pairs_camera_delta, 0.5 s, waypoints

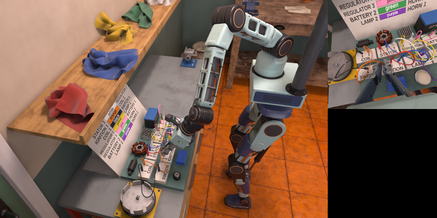R 3 182 1050, -46 57 68, 25 -65 72, 8. Base. Camera 1721, -3 -75 -66

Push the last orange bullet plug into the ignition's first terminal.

position x=+2 y=+6 z=+5 grip=-7 | base forward=+0 left=+0 turn_left=+0.0
